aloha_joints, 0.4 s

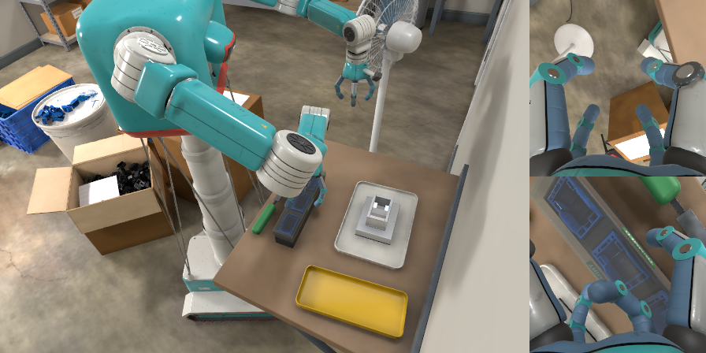R joints 58 38 -88 103 68 -96 16, 316 -235 58, -19 -41 -89, 38 81 -45, 72, tips 0 -102 102, 44 0 124, 0 -17 79, -44 0 124. L joints 60 27 -61 76 -115 87 -46, 502 120 126, 1 -3 -100, -21 -98 3, 64, tips 0 39 123, 39 0 123, 0 -39 123, -39 0 123. Torso joints 612. Base. Camera 309 -866 813, -9 69 -72, 99 3 -10
[1.044, 0.468, -1.059, 1.330, -2.012, 1.517, -0.807, 0.51, 0.000, 0.039, 0.123, 0.039, 0.000, 0.123, 0.000, -0.039, 0.123, -0.039, 0.000, 0.123, 1.007, 0.662, -1.541, 1.793, 1.191, -1.675, 0.282, 0.57, 0.000, -0.102, 0.102, 0.044, 0.000, 0.124, 0.000, -0.017, 0.079, -0.044, 0.000, 0.124, 0.612, 0.000, 0.000, 0.000]

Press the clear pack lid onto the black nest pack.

[1.044, 0.468, -1.059, 1.331, -2.012, 1.517, -0.806, 0.51, 0.000, 0.038, 0.123, 0.038, 0.000, 0.123, 0.000, -0.039, 0.123, -0.039, 0.000, 0.123, 1.002, 0.688, -1.540, 1.816, 1.194, -1.672, 0.276, 0.57, 0.000, -0.102, 0.102, 0.043, 0.000, 0.124, 0.000, -0.017, 0.080, -0.043, 0.000, 0.124, 0.612, 0.000, 0.000, 0.000]
